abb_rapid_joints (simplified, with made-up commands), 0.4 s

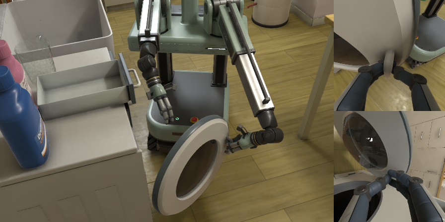R joints -6 82 8 33 -40 -44, 630 -18 672, 65 43 -63, 53 34 78, 0, tips 0 -4 144, 12 4 146, -12 4 146. L joints 22 66 246 30 -104 -53, 529 238 444, -34 -66 -67, -89 46 0, 0, tips 0 5 143, 12 6 139, -12 -13 147. Torso joints 372. Camera 1557 167 1596, -72 -15 -68, -15 99 -5
T_ROB_R: MoveAbsJ [-6.5,82.5,8.1,33.3,-39.7,-44.1], v10, fine, tool0;
T_ROB_R: g_MoveTo 0.0;
T_ROB_R: Set_thumb [0.0,-4.1,144.1];
T_ROB_R: Set_index [11.5,4.2,146.1];
T_ROB_R: Set_middle [-11.5,4.2,146.3];
T_ROB_L: MoveAbsJ [22.1,65.8,245.7,29.7,-104.0,-52.7], v10, fine, tool0;
T_ROB_L: g_MoveTo 0.0;
T_ROB_L: Set_thumb [0.0,5.3,142.7];
T_ROB_L: Set_index [11.5,6.0,138.6];
T_ROB_L: Set_middle [-11.5,-13.3,147.1];
Set_torso [372.0];

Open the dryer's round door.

T_ROB_R: MoveAbsJ [-6.7,80.6,8.4,37.0,-37.0,-47.8], v40, fine, tool0;
T_ROB_R: Set_thumb [0.0,-3.3,143.9];
T_ROB_R: Set_index [11.5,3.4,145.9];
T_ROB_R: Set_middle [-11.5,3.4,146.1];
T_ROB_L: MoveAbsJ [22.3,65.9,244.1,29.8,-103.4,-51.8], v20, fine, tool0;
T_ROB_L: g_MoveTo 20.9;
T_ROB_L: Set_thumb [0.0,23.1,144.0];
T_ROB_L: Set_index [11.5,-18.5,143.5];
T_ROB_L: Set_middle [-11.5,-30.6,146.0];
